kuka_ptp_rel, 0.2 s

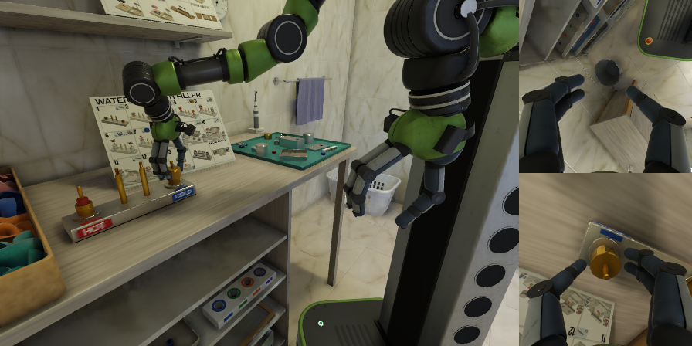R joints -15 32 49 -31 -102 -59, 608 -131 77, 1 5 -100, 29 95 5, 54, tips 0 -36 145, 12 34 146, -12 35 146. L joints 0 -44 136 0 -110 0, 210 221 132, 37 0 -93, -93 0 -37, 60, tips 0 39 145, 12 -38 146, -12 -38 146. Torso joints 768. Base. Camera 393 521 314, -4 -93 -36, -100 5 -2

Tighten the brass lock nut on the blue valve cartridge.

R: PTP_REL {A1 -0.28, A2 -4.98, A3 7.91, A4 -2.04, A5 11.83, A6 -20.74}
R: GRIP(53.9)
L: GRIP(60.5)
